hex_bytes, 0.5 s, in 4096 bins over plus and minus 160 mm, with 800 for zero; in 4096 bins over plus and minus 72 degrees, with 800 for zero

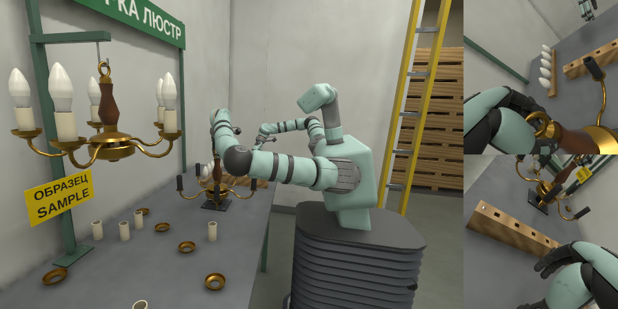R 162 378 1419, 0 100 0, -71 0 -71, 46, tips 13 10 105, 20 68 105, 5 68 106. L -61 259 1020, 0 100 0, 31 0 -95, 17, tips 12 -25 104, 20 -55 105, 5 -54 105. Base. Camera 498, 0 24 97, 100 -2 0

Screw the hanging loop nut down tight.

8008008008008008006D08008008008008008008008008008047F57F57FF802DB3F417E790185C81775683380277C82F800800800
